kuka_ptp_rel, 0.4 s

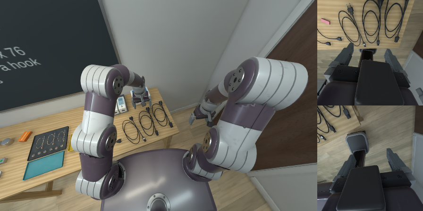R joints 25 1 18 131 0 29 -25, 293 -296 314, 0 0 -100, 0 -100 0, 94. L joints -20 36 3 98 0 43 20, 467 40 293, 0 0 -100, 0 -100 0, 94. Torso joints 839. Base. Camera 20 -12 906, 58 -8 -81, -13 -99 0

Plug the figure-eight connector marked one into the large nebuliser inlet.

R: PTP_REL {A1 0.00, A2 -0.07, A3 0.00, A4 0.07, A5 0.00, A6 -0.02, A7 0.00}
L: PTP_REL {A1 0.00, A2 -0.07, A3 0.02, A4 0.08, A5 0.00, A6 -0.04, A7 0.00}
SET_base({forward 20.8, left -3.5, turn_left -3.14})
